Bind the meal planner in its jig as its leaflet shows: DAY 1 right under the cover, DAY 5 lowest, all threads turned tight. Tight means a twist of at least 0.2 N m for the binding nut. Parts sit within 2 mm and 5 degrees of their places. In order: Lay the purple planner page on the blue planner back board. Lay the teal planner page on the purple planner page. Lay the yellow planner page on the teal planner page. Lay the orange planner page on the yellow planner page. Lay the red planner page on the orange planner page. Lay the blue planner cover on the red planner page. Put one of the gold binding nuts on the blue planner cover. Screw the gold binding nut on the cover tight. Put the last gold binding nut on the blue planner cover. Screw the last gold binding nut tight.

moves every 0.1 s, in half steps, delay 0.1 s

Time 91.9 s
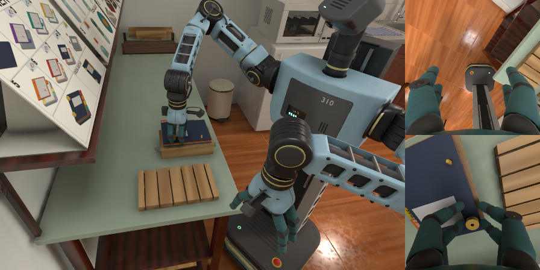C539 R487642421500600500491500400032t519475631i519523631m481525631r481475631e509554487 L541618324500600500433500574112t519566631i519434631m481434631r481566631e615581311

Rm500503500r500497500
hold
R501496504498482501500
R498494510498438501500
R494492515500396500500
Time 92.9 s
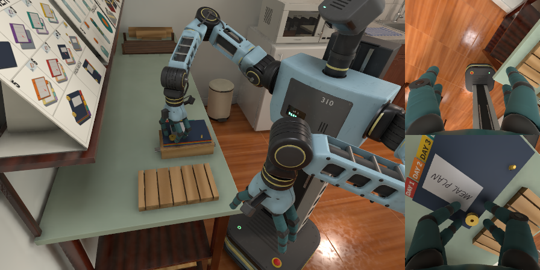C539 R484641423501600500586499449039t519472631i519528631m481528631r481472631e508563493 L541618324500600500433500574112t519566631i519434631m481434631r481566631e615581311

R490498495500356500500
R492498494500356500500
R496498493500356500500
R501498492498356501500
R504498492498356501500
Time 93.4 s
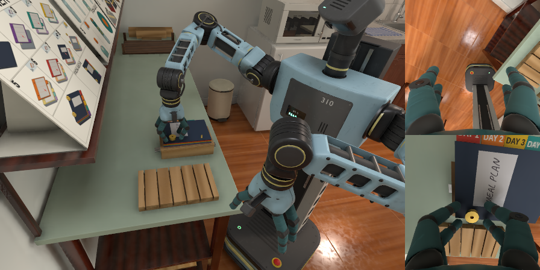C539 R482641422501600500586499551039t519472631i519528631m481528631r481472631e506566492 L541618324500600500433500574112t519566631i519434631m481434631r481566631e615581311

R508498494498356501500
R507498496498358501500e494516502
R510498499500358500500e494520505
R510498502500356500500e495518507
R508498506500356500500
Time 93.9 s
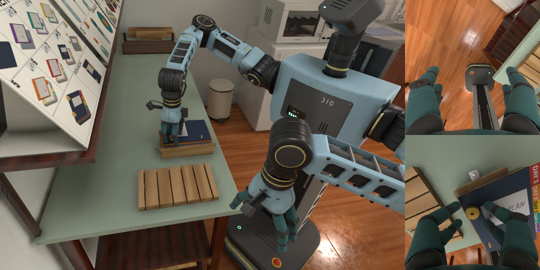C539 R483641421501600501498499600039t519472631i519528631m481528631r481472631e505569493 L541618324500600500433500574112t519566631i519434631m481434631r481566631e615581311

R508498509498356501500
R505498512500356500500
R500498513500356500500
R496498514500356500500
R492498512500356500500e502520514
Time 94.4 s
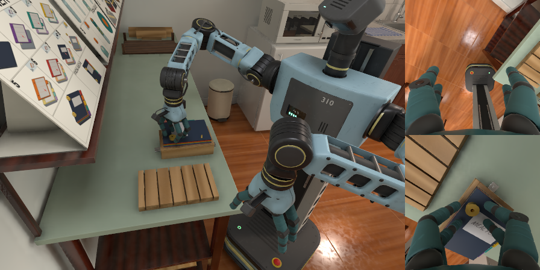C539 R483641423500600500411500546039t519472631i519528631m481528631r481472631e505572496 L541618324500600500433500574112t519566631i519434631m481434631r481566631e615581311

R489498512500356500500
R485500507500356500500
R483502504500356500500
R484504500500374500500
R490502498500418500500
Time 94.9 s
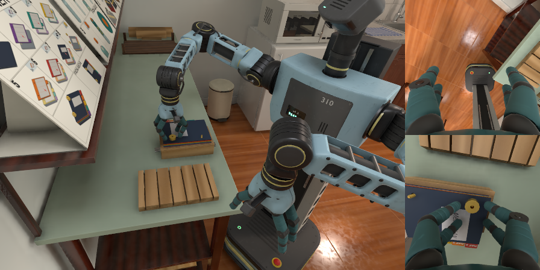C539 R480641425500600500416500446039t519472631i519528631m481528631r481472631e505575496 L541618324500600500433500574112t519566631i519434631m481434631r481566631e615581311

hold
hold
hold
hold
Rt500509500i500491500m500490500r500509500
Rt500512500i500488500m500488500r500512500
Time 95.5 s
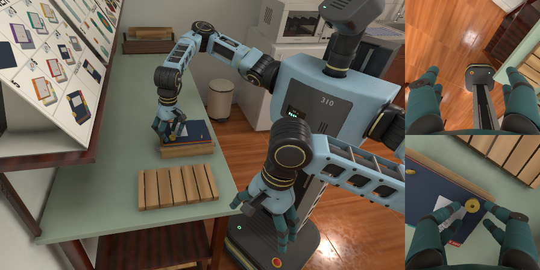C539 R479641424500600500426500433036t519474631i519526631m481526631r481474631e505574496 L541618324500600500433500574112t519566631i519434631m481434631r481566631e615581311

Rt500511500i500488500m500488500r500512500
Rt500503499i500495499m500495499r500505499
Rt500505498i500491497m500492497r500508497
Rt500510496i500485494m500487494r500513494
R504500502501518502500t500511496i500484493m500487494r500513494
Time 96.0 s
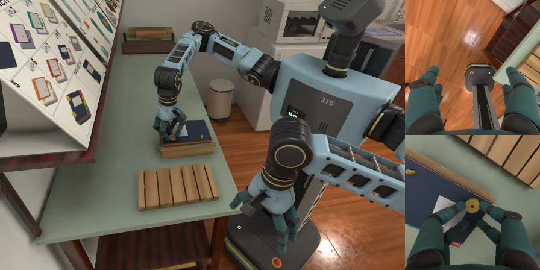C539 R479641424500600500426500433020t519482631i519518631m481511629r481489629e505574496 L541618324500600500433500574112t519566631i519434631m481434631r481566631e615581311

R511498507501562502500t500513495i500483493m500489495r500511495
R516498507500606500500r500506498e503510510
R522498507498634501500m500494498r500506498
R524498503498642501500t500512496
R526498499500646500500
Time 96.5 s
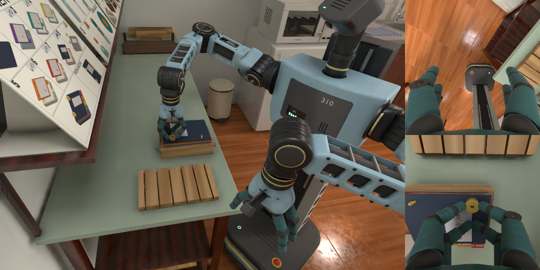C539 R482641426499600500400499497019t519483630i519517630m481506627r481494627e506576498 L541618324500600500433500574112t519566631i519434631m481434631r481566631e615581311

R523498493500646500500
R522498489500646500500e497486490
R520498486500646500500
R516498481500646500500
R513498478500646500500
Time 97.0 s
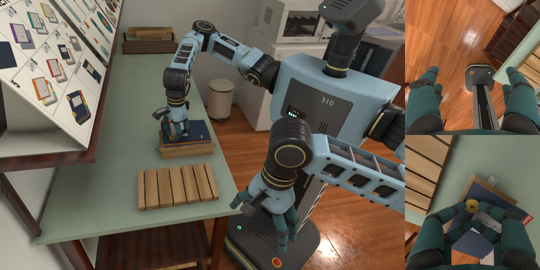C539 R486641423500600501450499587019t518483630i519517630m481506627r481494627e505573496 L541618324500600500433500574112t519566631i519434631m481434631r481566631e615581311

R507498478500646500500
R502498477498646501500e494474471
R498498479498646501500
R493498480498646501500
R489498483500646500500
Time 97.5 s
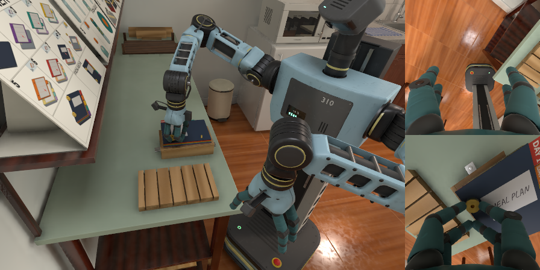C539 R486641419500600500553499585019t518483630i519518631m481506627r481494627e504566490 L541618324500600500433500574112t519566631i519434631m481434631r481566631e615581311

R486498486500646500500
R482500489500646500500e499480474
R481498493498646501500
R480498498498646501500
R480498504500646500500
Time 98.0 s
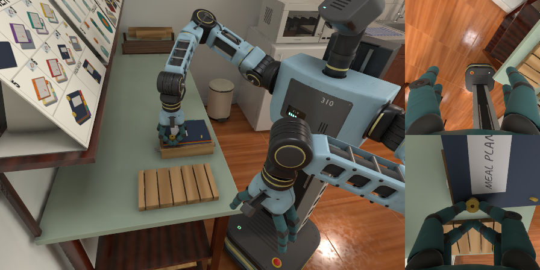C539 R481642416501600500600499493019t519483630i519518630m481506627r481494627e505562485 L541618324500600500433500574112t519566631i519434631m481434631r481566631e615581311

R481498508500646500500
R483498514500646500500e506482492
R487498516500646500500e507482496
R491498518500628500500e507484496
R496498511501584502500e506488495
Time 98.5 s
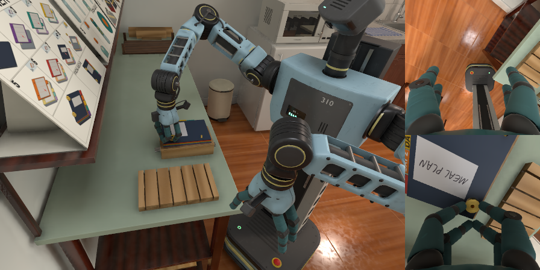C539 R478642419501600499543499410019t518483630i519518630m481506627r481494627e507557484 L541618324500600500433500574112t519566631i519434631m481434631r481566631e615581311

R500498506501540502500e502494496
hold
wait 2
Rt500510497i500485495m500495498r500505498
Rt500504499i500493498m500498499r500502499
Rt500499500i500501500m500501500r500499500
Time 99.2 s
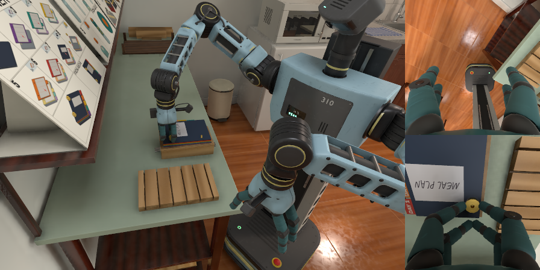C539 R477641420500600500527500404020t519482631i519518631m481507627r481493627e507557484 L541618324500600500433500574112t519566631i519434631m481434631r481566631e615581311

Rt500497500i500503500m500503500r500497500
Rt500496500i500505500m500505500r500495500
Rt500492500i500508500m500513502r500487502
Rt500494500i500505500m500514503r500486503
Rt500497500m500512503r500488503
R503498500500498500500m500508502r500492502
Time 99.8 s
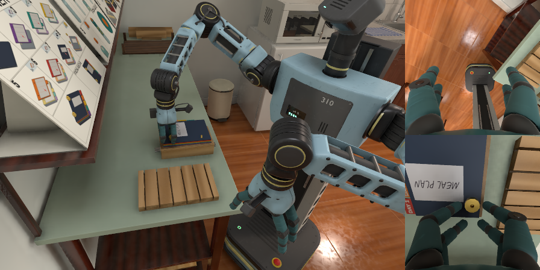C539 R477642420500600500527500404035t519474631i519525631m481520630r481479630e507556484 L541618324500600500433500574112t519566631i519434631m481434631r481566631e615581311

R506496495500462500500
R508494488500416500500
R513494484500380500500m500502500
R518496484500364500500
R522498489500358500500r500499500
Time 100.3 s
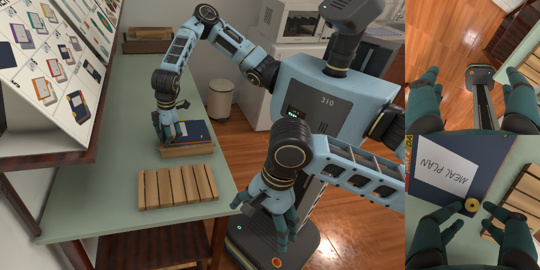C539 R479641417500600500575500434035t519474631i519525631m481525631r481475631e506559484 L541618324500600500433500574112t519566631i519434631m481434631r481566631e615581311

R523498491500356500500
R525498495500356500500e492526512
R524498501500358500500
R524498506500358500500
R523500512500358500500
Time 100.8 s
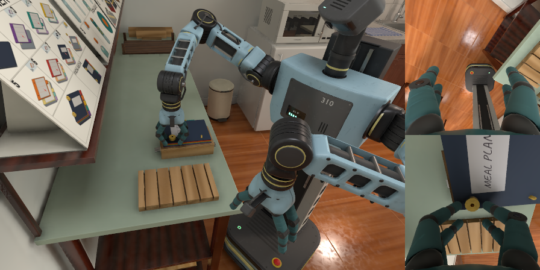C539 R483641417500600500594500534035t519474631i519525631m481526631r481475631e504563487 L541618324500600500433500574112t519566631i519434631m481434631r481566631e615581311

R520500514500358500500
R517500517500358500500
R514498520500356500500
R508498522500356500500e502532530
R504498523500356500500e502534527
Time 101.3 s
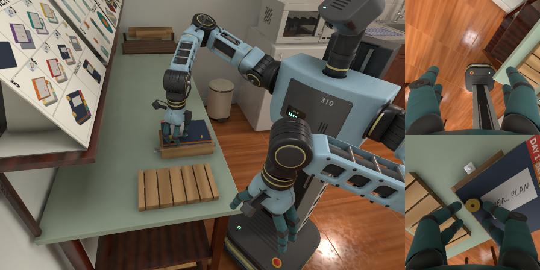C539 R486641420500600500516500599035t519474631i519525631m481526631r481475631e505568493 L541618324500600500433500574112t519566631i519434631m481434631r481566631e615581311

R499500524500358500500e502532524
R495500522500358500500e504524520
R491498521500358500500e503522516
R486498517501358502500e502518512
R482498513501356502500e500514506
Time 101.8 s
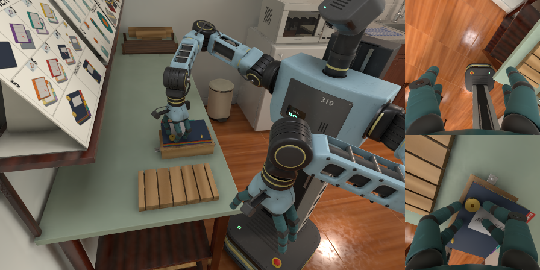C539 R485641425500600500422500563035t519474631i519525631m481526631r481475631e506575498 L541618324500600500433500574112t519566631i519434631m481434631r481566631e615581311

R481500508501356502500
R480498504500356500500
R480498498500358500500
R482498494500358500500
R484502490501358502500
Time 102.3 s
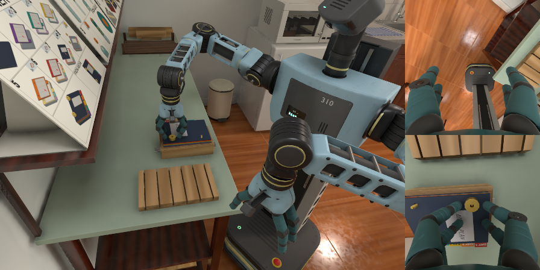C539 R480641425500600500407500463035t519474631i519525631m481526631r481475631e505575497 L541618324500600500433500574112t519566631i519434631m481434631r481566631e615581311

R486504486501360502500e489492478
R491502489500394500500
R496500493500440500500
hold
hold
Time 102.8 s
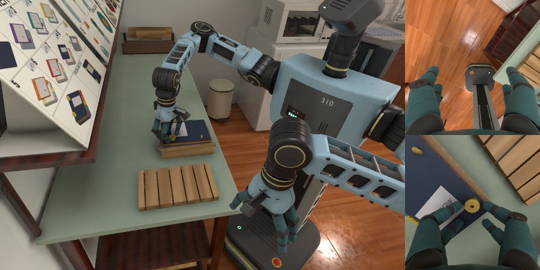C539 R478642423500600500451500413035t519474631i519525631m481526631r481475631e504574494 L541618324500600500433500574112t519566631i519434631m481434631r481566631e615581311

hold
Rt500503500i500497500m500497500r500503500
Rt500507500i500494500m500494500r500506500
Rt500504499i500494499m500494499r500506499
Rt500504500i500496500m500496500r500504500
Rt500504500i500496500m500496500r500504500
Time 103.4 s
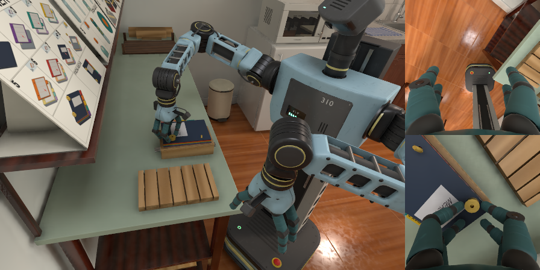C539 R478642423500600500451500413024t519480630i519520630m481520630r481480630e504574494 L541618324500600500433500574112t519566631i519434631m481434631r481566631e615581311

hold
Rt500499500i500496500m500496500r500504500
Ri500501500m500496500r500504500
R501500502t500505498i500494498m500495498r500505498
Rt500510497i500487495m500490496r500510496
R503498503500502500500t500513496i500482493m500486494r500514494
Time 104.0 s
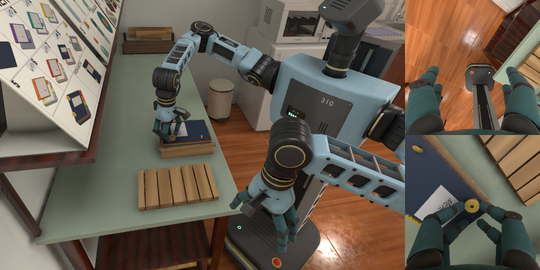C539 R478642423500600500451500413021t519481630i519518631m481514630r481486630e504574495 L541618324500600500433500574112t519566631i519434631m481434631r481566631e615581311

R507498505500538500500
R511498509500586500500i500482493
R516498513498624501500
R520498512500640500500
R525498508500644500500e505506512
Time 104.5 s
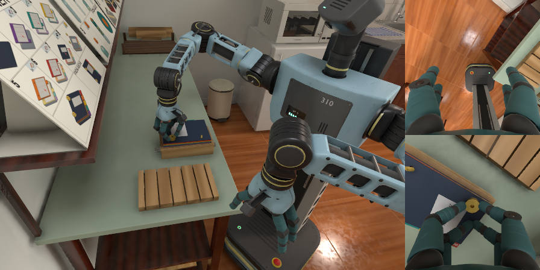C539 R479642425500600500415500447019t518482630i519517630m481506627r481494627e505575497 L541618324500600500433500574112t519566631i519434631m481434631r481566631e615581311

R524498503500646500500e502504506
R524498498500646500500e500500500
R523498493500646500500
R522498489500646500500
R520498486500646500500
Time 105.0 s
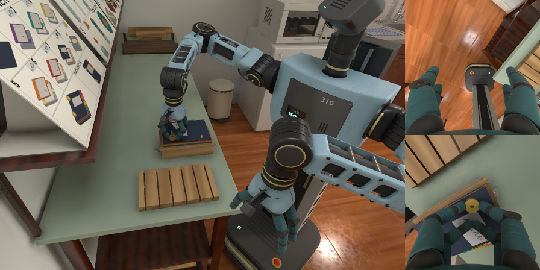C539 R484642425500600500413500549019t518482630i519517630m481506627r481494627e506575497 L541618324500600500433500574112t519566631i519434631m481434631r481566631e615581311

R516498481500646500500
R510498478500646500500e494474474
R506498476500646500500
R502498477500648500500
R496498477498648501500
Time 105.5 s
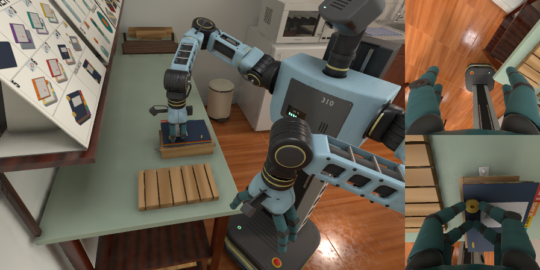C539 R486642421500600501501499600019t518483630i519517631m481506627r481494627e505569492 L541618324500600500433500574112t519566631i519434631m481434631r481566631e615581311

R492498478498646501500e495474470
R487498482498646501500e497476471
R483500486500646500500e495478470
R481500490500646500500e498478473
R479498494500646500500e500478479
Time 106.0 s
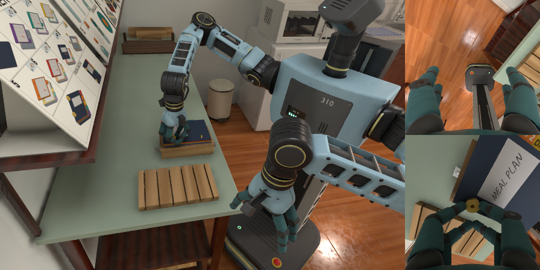C539 R484642417501600500589499545019t518483630i519518631m481506627r481494627e504564487 L541618324500600500433500574112t519566631i519434631m481434631r481566631e615581311

R479498500500646500500e503480482
R478498505500646500500e504480486
R481500508500644500500e507480489
R482498513500642500500e506480492
R489498512501606502500e506486495
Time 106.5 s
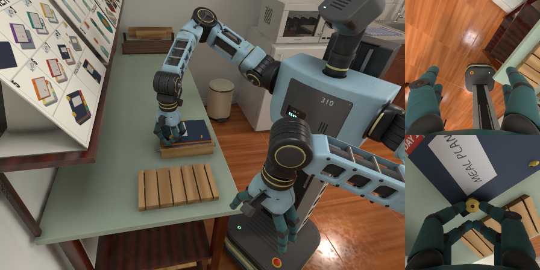C539 R479642417501600500582499443019t518483630i519518631m481506627r481494627e505560485 L541618324500600500433500574112t519566631i519434631m481434631r481566631e615581311

R495498507501560502500e502492496
Re500496497
hold
hold
R501498502500500500500
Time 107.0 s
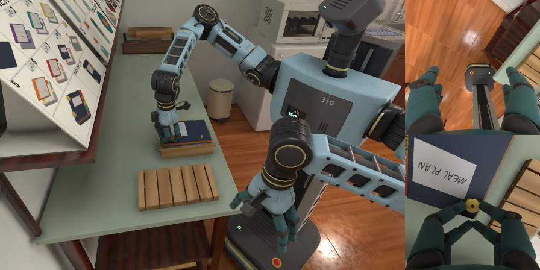C539 R478642418500600500556500417020t518482631i519518631m481507627r481493627e506559484 L541618324500600500433500574112t519566631i519434631m481434631r481566631e615581311

Rt500507498i500489496m500497499r500503499
Rt500501500i500498500m500499500r500501500
Rt500498500i500502500m500502500r500498500
Rt500496500i500503500m500504500r500496500
R503500500t500493500i500507500m500511501r500489501
Rt500493500i500507500m500513503r500487503
Rt500496500i500504500m500513503r500487503
R503498500r500491503
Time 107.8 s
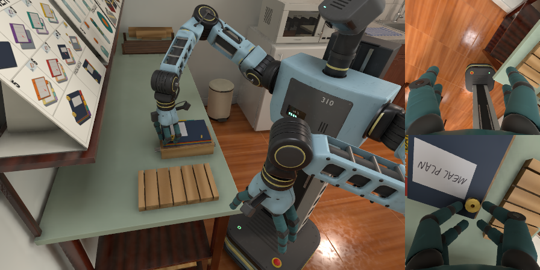C539 R478642418500600500556500417035t518474631i519526631m481519629r481481629e506559484 L541618324500600500433500574112t519566631i519434631m481434631r481566631e615581311

R504496499500482500500m500506502r500494502
R509494492500438500500
R515494490500396500500r500498500
R521494488500368500500
R525496492500358500500m500501500r500499500
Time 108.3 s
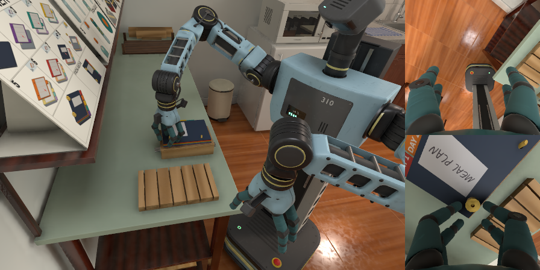C539 R479641417500600500588500453035t518474631i519526631m481525631r481475631e505560485 L541618324500600500433500574112t519566631i519434631m481434631r481566631e615581311

R526498496500356500500
R525498502498354501500e494526515
R524500506500354500500e496528520
R523500512500354500500
R520498514500356500500
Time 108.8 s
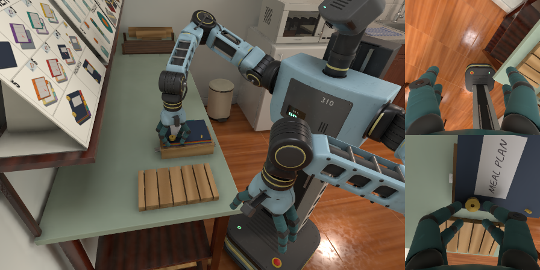C539 R484641417500600500583500556035t518474631i519526631m481525631r481475631e504565488 L541618324500600500433500574112t519566631i519434631m481434631r481566631e615581311

R516498518500356500500
R512498521500356500500
R508498522500356500500
R504498523500354500500e502534527
R498500523500354500500
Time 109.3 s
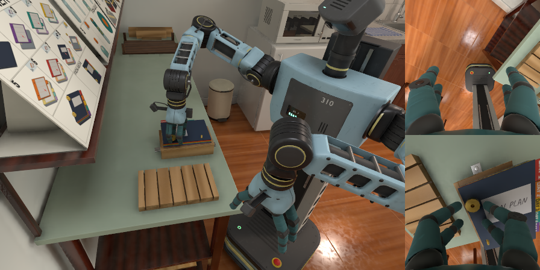C539 R486641421500600500491500600035t518474631i519526631m481526631r481475631e505570494 L541618324500600500433500574112t519566631i519434631m481434631r481566631e615581311

R493500522500354500500
R488500520501356502500
R486498517501356502500
R483498511501356502500
R481498508500354500500
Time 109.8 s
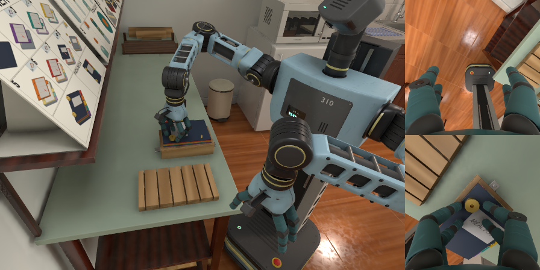C539 R484641425500600500408500540035t518474631i519526631m481526631r481475631e506575498 L541618324500600500433500574112t519566631i519434631m481434631r481566631e615581311

R480500504500354500500e496504495
R480500498500354500500e494500490
R482500494501374502500e491496484
R490502495501416502500
R497502497
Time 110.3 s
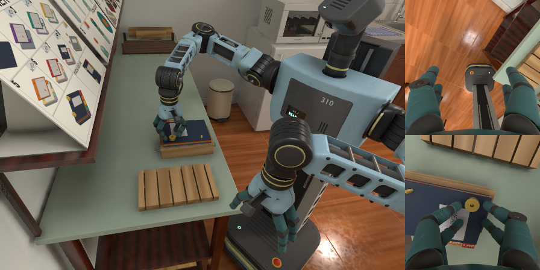C539 R479641425500600500415500447035t518474631i519526631m481526631r481475631e505576497 L541618324500600500433500574112t519566631i519434631m481434631r481566631e615581311

hold
hold
hold
Rt500509500i500490500m500490500r500510500
Rt500502500i500496499m500496499r500504499
Rt500501500i500498500m500498500r500502500
